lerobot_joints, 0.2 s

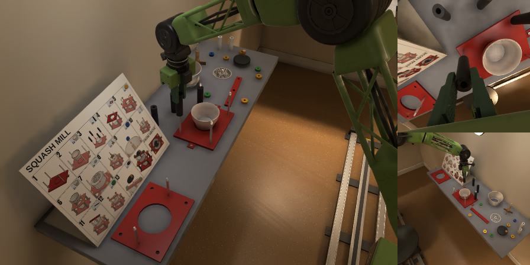R joints 6 34 89 0 57 0, 891 -82 169, 0 0 -100, -10 -100 0, 23. Torso joints 549. Base. Camera 372 543 855, 40 -57 -72, -81 -58 1
{"j1.pos": 5.7, "j2.pos": 34.1, "j3.pos": 89.2, "j4.pos": 0.2, "j5.pos": 56.7, "j6.pos": -0.1, "grip.pos": 22, "t1.pos": 549.1, "forward.pos": 0.0, "left.pos": 0.0, "turn_left.pos": 0.0}

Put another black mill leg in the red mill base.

{"j1.pos": 5.7, "j2.pos": 35.4, "j3.pos": 91.0, "j4.pos": 0.2, "j5.pos": 53.5, "j6.pos": -0.1, "grip.pos": 0, "t1.pos": 549.0, "forward.pos": 0.1, "left.pos": 0.1, "turn_left.pos": 0.0}
